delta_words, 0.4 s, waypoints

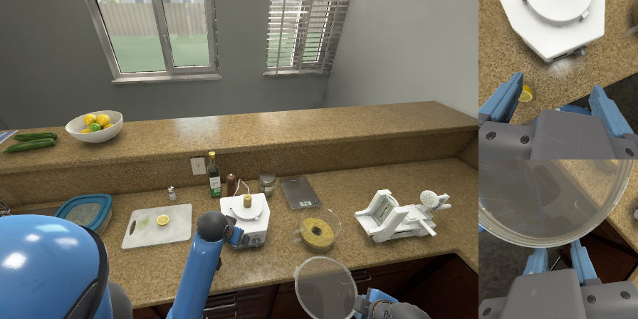R 335 659 183, 14 91 38, 48 -40 78, 33. L -22 632 387, 19 88 43, 91 0 -41, 94. Base. Head 25 38. Camera 1767, 0 62 79, 100 0 0

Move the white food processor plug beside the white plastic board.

R left 1 up 1 tipaway 0 close 32 L left 1 B535489519 E499500
